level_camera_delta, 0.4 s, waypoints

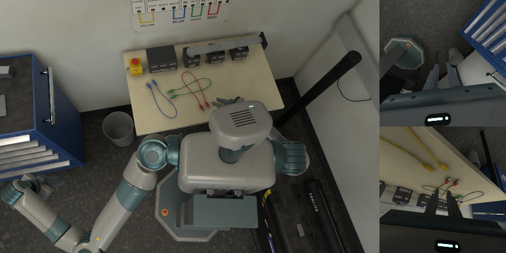R 259 1309 639, -51 67 54, -73 0 -68, 25. L -498 1253 183, 17 94 29, -86 0 51, 25. Base. Camera 1395, 8 93 35, 100 -8 0

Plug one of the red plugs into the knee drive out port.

R474507493500523499500 L500500501 B500500500
